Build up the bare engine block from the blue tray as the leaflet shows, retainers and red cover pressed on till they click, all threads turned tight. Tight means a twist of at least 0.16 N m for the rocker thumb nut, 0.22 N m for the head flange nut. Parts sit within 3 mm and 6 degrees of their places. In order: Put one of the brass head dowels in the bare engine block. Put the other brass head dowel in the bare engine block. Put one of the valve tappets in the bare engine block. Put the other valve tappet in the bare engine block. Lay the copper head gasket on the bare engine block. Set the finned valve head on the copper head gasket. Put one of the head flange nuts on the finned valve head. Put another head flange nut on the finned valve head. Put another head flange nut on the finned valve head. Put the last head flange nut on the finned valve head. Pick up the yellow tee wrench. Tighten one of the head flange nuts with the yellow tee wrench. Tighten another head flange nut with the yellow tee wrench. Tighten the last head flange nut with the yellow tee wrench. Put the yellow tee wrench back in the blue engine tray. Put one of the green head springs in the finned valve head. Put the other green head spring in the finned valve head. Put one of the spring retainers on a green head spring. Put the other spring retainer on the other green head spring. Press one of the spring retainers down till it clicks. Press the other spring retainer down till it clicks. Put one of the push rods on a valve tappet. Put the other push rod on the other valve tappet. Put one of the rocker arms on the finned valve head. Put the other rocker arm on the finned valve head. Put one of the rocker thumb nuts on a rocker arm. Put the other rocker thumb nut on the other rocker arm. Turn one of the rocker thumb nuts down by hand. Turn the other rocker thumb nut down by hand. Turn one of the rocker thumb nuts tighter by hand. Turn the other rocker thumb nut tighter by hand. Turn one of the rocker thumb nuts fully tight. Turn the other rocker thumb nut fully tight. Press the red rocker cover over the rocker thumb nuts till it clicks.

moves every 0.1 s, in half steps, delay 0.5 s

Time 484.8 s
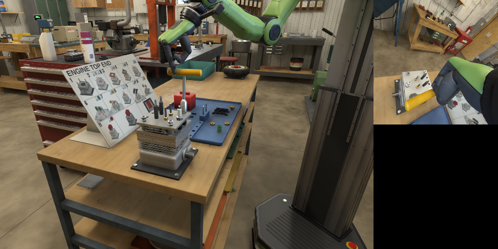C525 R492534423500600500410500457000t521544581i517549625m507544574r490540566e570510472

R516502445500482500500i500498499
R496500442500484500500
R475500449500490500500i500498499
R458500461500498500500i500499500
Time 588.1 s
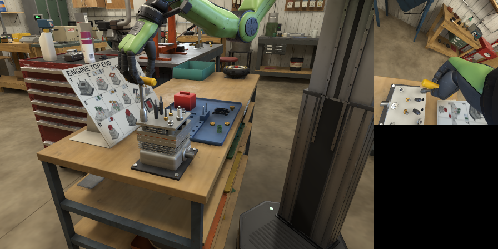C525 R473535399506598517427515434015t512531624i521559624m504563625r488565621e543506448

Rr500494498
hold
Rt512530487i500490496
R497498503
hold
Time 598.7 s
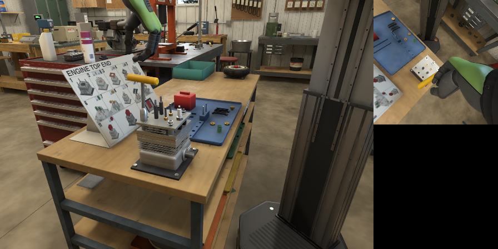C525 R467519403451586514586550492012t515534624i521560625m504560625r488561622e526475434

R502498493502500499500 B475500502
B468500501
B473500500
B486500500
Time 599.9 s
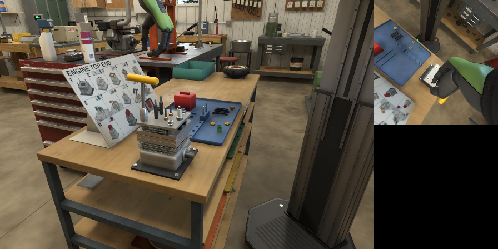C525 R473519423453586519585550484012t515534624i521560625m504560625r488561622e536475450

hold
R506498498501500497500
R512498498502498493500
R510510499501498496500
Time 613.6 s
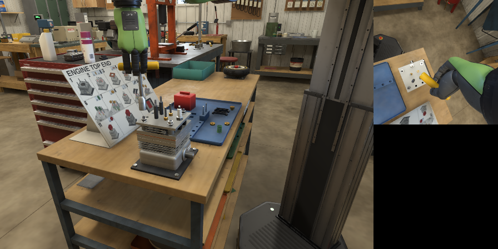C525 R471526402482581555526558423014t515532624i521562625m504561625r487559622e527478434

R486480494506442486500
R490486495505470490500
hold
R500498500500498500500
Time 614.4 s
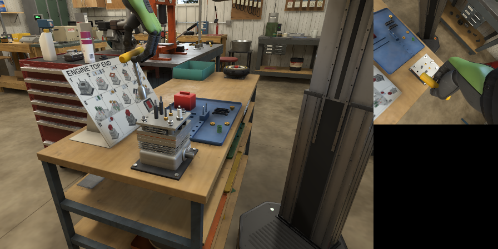C525 R467519400450586513585551491014t515532624i521562625m504561625r487559622e527477433

B500500474
R501498504 B500500464
B500500466
B500500480
B493500494
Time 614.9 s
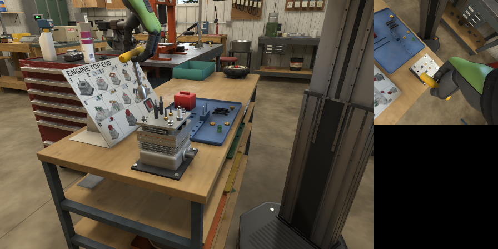C525 R467519401450586512585551491014t515532624i521562625m504561625r487559622e527477433

B479500501
R505496496 B467500502
R512490505 B465500501
B475500501
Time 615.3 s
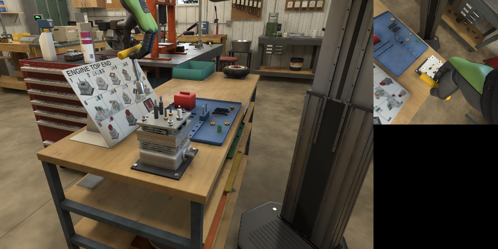C525 R463519417451586517584551483014t515532624i521562625m504561625r487559622e526477443

hold
hold
hold
hold
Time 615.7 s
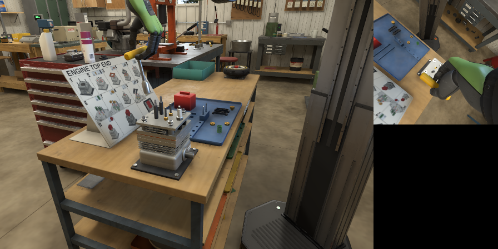C525 R469520419452586518584551483014t515532624i521562625m504561625r487559622e532477446

hold
hold
hold
hold
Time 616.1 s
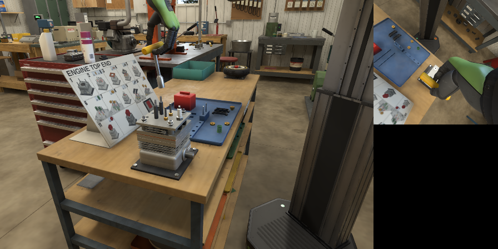C525 R476519422451586517584551483014t515532624i521562625m504561625r487559622e538477449

hold
hold
R504496505502500499500
R503498510
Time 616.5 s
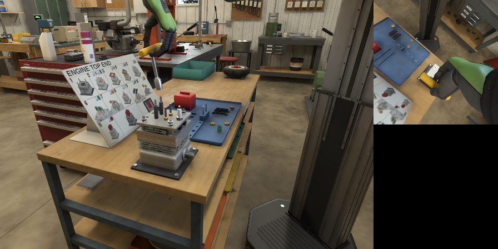C525 R476519423451585517584552483014t515532624i521562625m504561625r487559622e538477449

R503510510499502503500t497516494r501497499
R507524508496502506500
R516536510492502513500
R521536512489502518500t498518494i500490496
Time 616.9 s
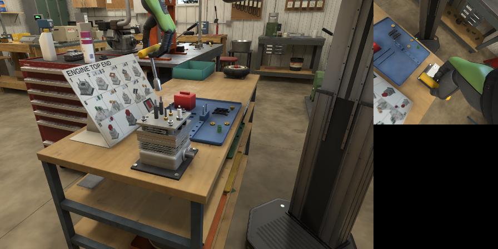C525 R475520422451586517584551483014t515532624i521562625m504561625r487559622e538477449

R518534511492502513500i500489496
R508526506497500505500t499519493m501494497
R500516500t499520493m501493497
R497508499t499521493
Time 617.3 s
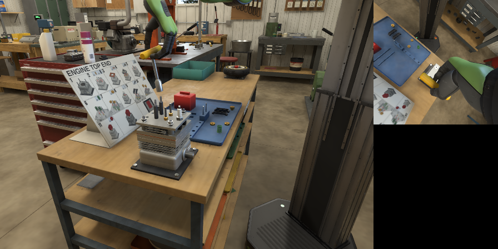C525 R476522424450585517583552482014t514532624i521561625m504561625r488560622e539481450

Rt499521492i499489496
Rr500495498
Rt499521493
hold
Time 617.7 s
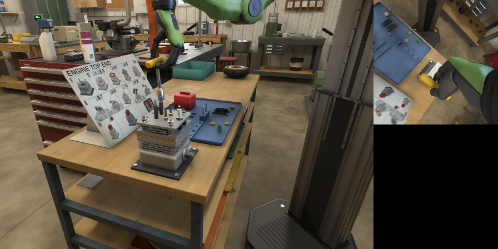C525 R479529426443581513578559478014t514532624i521561625m504561625r488560622e546493454

hold
R497500497t499519493
R495502497i500490496m500494497
R492506496t499518494i500491497r500496499
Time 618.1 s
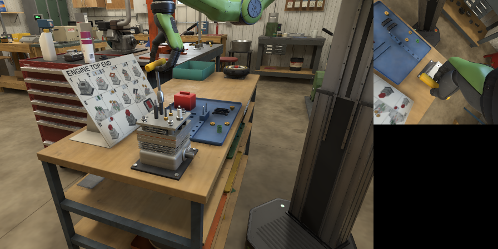C525 R479530426443581513578558478014t514532624i521561625m504561625r488560622e546493454

R493510498
Rt500519493i499490496
Rr501495498
hold
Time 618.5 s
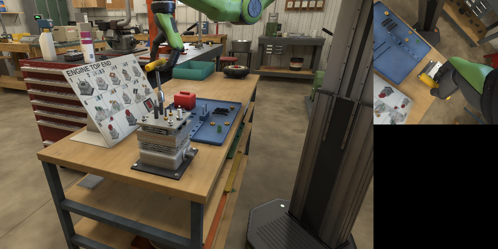C525 R479530426443581513578558478014t514532624i521561625m504561625r488560622e546493454

Rt500521492i500488496m501493497
Rt500522492i500487496m501492497
hold
hold
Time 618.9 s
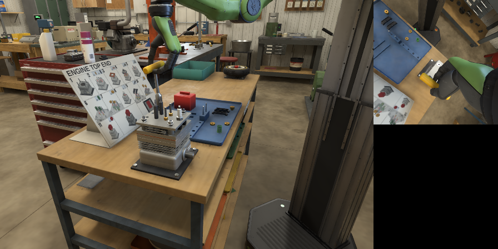C525 R477532425443581513578558478014t514532624i521561625m504561625r487560622e545492454

hold
R508500504496500506500t500520493i499489496m500493497
R518502509492502513500
R523506512490502516500t500518494i500490497
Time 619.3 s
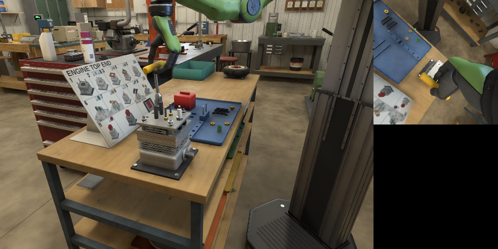C525 R477532425443581513578559478014t515532624i521561625m504561625r488560622e545492454

R521506512492502515500r500496498
R513506508495500510500
R503506503t499517494m501494497r500497499
R500504500
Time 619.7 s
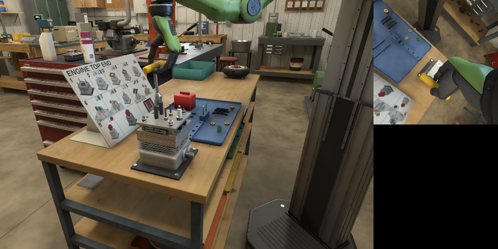C525 R477532425442580512577560478014t515532624i521561625m504561625r488560622e546493454

R500504500m500494498
R500502500i499491497
R497502499
R495504497
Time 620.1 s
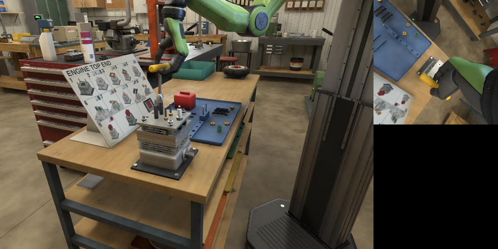C525 R481533427434574508570566473014t515532624i521561625m504561625r487560621e554503458

R494504496499502498500
R492504494501516496500
R489502493501530491500
R487502492503536489500
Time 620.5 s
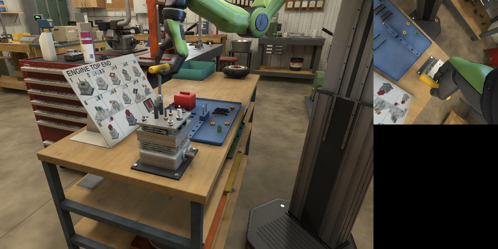C525 R481533427434574508570566473014t514532624i521561625m504561625r487560622e554503458

R487502492503536489500
R489502491503536489500
R489502493503538491500
R489502491503538491500
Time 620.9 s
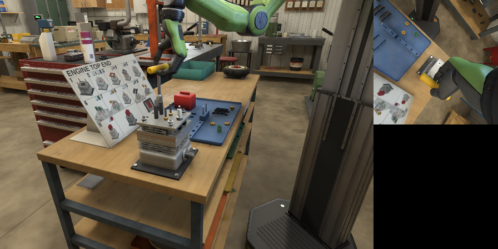C525 R480534427436576513570564468014t514531624i520560625m504560625r487560622e551500456

R489502493505540490500
R494504494504548494500
R496504495501560497500
R499504496502570499500
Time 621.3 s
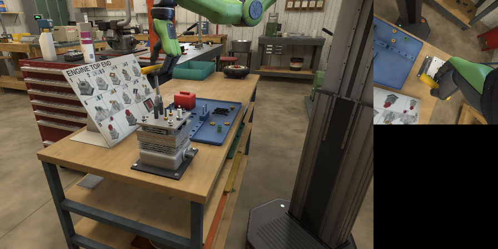C525 R478533426448580530564560451014t514531624i520560625m504560625r487560622e545491453

R497504499502576499500
R497504499502576499500
R499504498500568500500
R502504499500522500500
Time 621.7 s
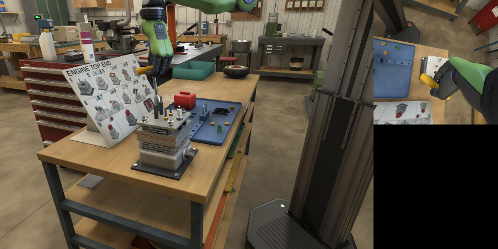C525 R476534425463581545551558437014t514531624i520560625m504560625r487559622e540483451

R504504499498472501500
R506504498498450501500
R508504498498456501500t501518494m501496498
R501504497500492500500
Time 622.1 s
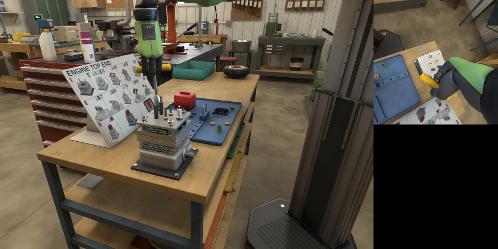C525 R477534426492580559512559420014t514531624i520560625m504560625r487559622e536475451

R497502499500528500500
R496498499500522500500
R499498498500498500500t501519494i500490497m500494498
Rt501520493i500490496
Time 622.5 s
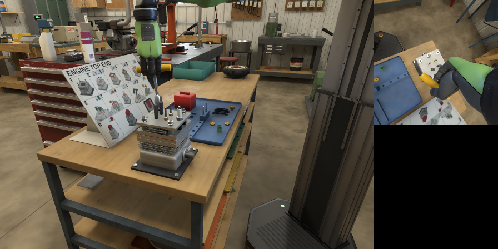C525 R477534426487581557519559422014t514531624i520560625m504560625r487559622e538479451

R502498499m500494497r501496499
Rt501518494
hold
Rt501520493
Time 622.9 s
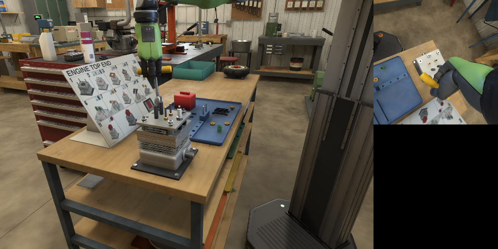C525 R477535426492581559512559420014t515532624i520561625m504561625r487560622e537477451

Rt501521492i499488496m501493497
Rt500511497i500494498m500497499r500498499
Rt500499500i501500500m499500500r500499500
Rt500498500i500501500m500501500r500502500
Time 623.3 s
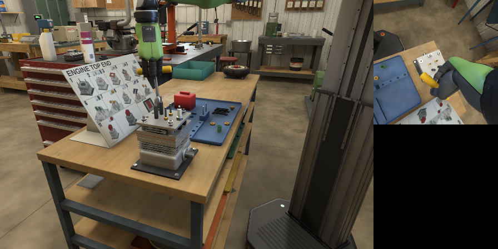C525 R477535426490581558515559421014t515532624i521561625m504561625r488559622e537478451

Rt500497500i500502500m500503500r500503500
Rt500497500i500503500m500504500r500504500
Rt500493500i500508500m500509500r500511500
Rt500485500i500517500m500516500r500517500
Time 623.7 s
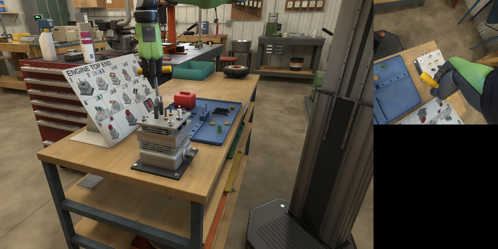C525 R477535426490581558515559421014t515532624i521561625m504561625r488560622e537478451

Rt500483501i500517501m500518500r500515500
Rt500487500i500512500r500513499
hold
hold
Rr500501500
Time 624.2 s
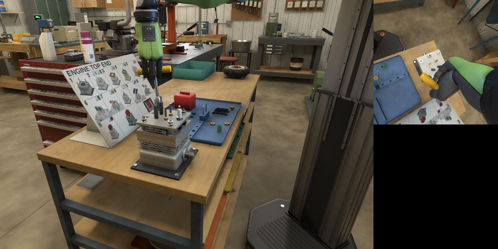C525 R477535426489581558515559421025t515527624i521566625m504567625r488566622e537477451

hold
hold
hold
hold
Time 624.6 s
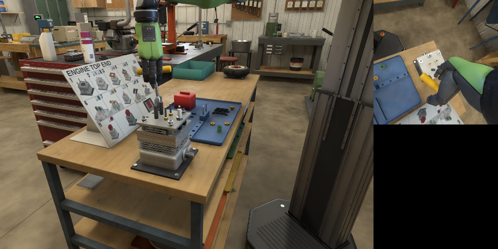C525 R477535426490581558515559421060t515510624i521584625m504584625r488585621e537478451

R500496500
R500492500
R500482500
R500472500
R500462500
R500456500499504503500
R499460498497512505500
R497476497494520508500
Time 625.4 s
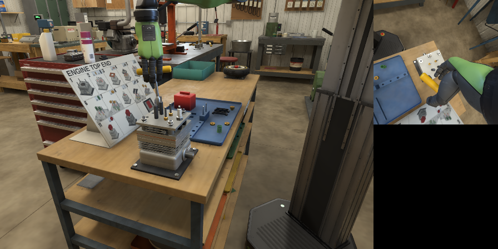C525 R477533426490581558515559421060t515509624i521584625m504585625r488585621e537478451

R494492496493528511500
R494502496491532511500
R496504495489532512500
R496506495489532512500
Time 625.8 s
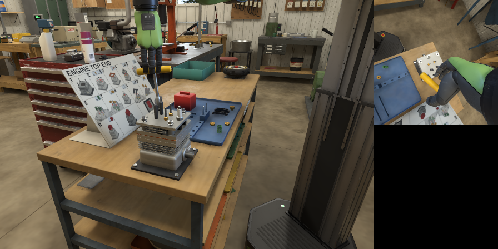C525 R477526426489581558514559420060t515509624i521584625m504585625r488585621e537478451

R496504495489532512500
R496504495487532511500
R498502494487532511500
R498502494487532511500
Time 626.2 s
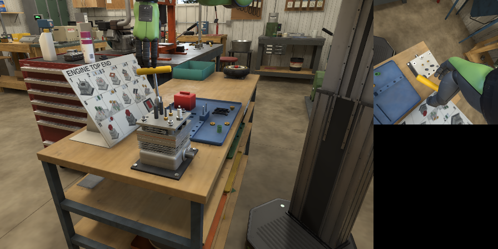C525 R476523425494583555494555417060t515509624i521584625m504585625r488585621e539481452

R498500494485532511500
R499498496484530509500
R501498496484530509500
R501496496482530510500
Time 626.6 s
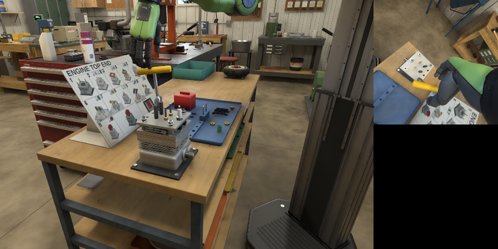C525 R476525423500588547467545417060t515509624i521584625m504585625r488585621e542489454

R501494496482530508500
R501494496482530508500
R501492496480530509500
R503492497479528507500
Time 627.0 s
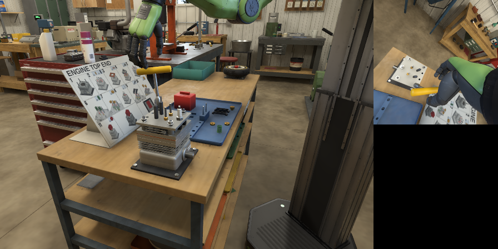C525 R475525421503593537445532423060t515509624i521584625m504585625r488585621e546494456

R504490499479528507500
R504488499479528507500
R504488499481524506500
R503490497485518505500
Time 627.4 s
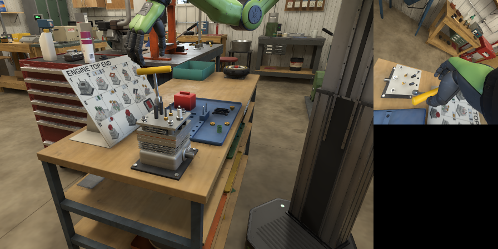C525 R476524420504597524429520432060t515509624i521584625m504585625r488585621e548498458

R501494497490512503500
R502498499
hold
R500500500500500500500
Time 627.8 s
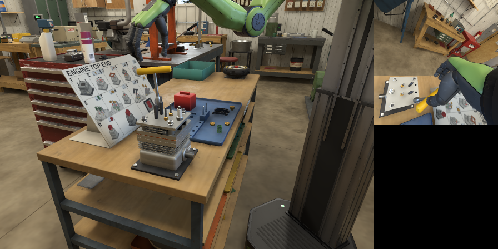C525 R476522419502600508415506447060t515509624i521584625m504585625r488585621e552503460

hold
Rt505502501i500504500
Rt531519499i501516498m500510501r500504500
Rt551543486i503540488m500534499r499516499
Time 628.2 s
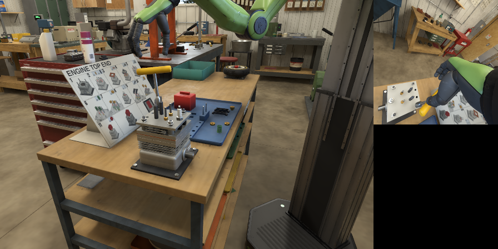C525 R477520418500600500411500455060t515509624i521584625m504585625r488585621e554505462

Rt547564468i505545481m500552488r497536494
Rt516570456i504537477m501551478r495551479
Rt488554463i503519484m501533479r496539478
Rt482530479i501509491m501514489
Rt491509495i499499501m500502498
Rt498494505i493477519m499477516r500493507
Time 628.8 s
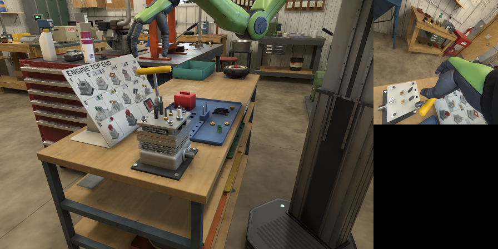C525 R476520418500600500411500455059t548527623i522604622m504599627r487591622e554505462

Rt495479512i490445529m499430519r502453522
Rt483466511i493421521m501403485r506411503
Rt468460502i498432506m503424456r507413463
Rt466458497i501464498m502466458r504451447
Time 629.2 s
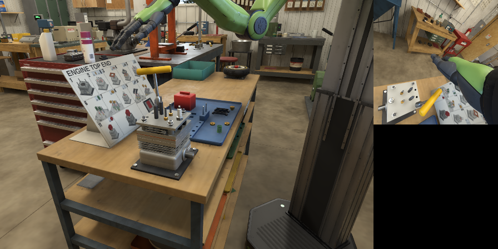C525 R476520418500600500411500455031t561601576i527641599m504652604r483642600e554505462

Rt469458495i500488498m501493481
Rt472459492i499495499m500498493
Rt472458490m500499498r500500497
Rt474459491i498495499m500499498
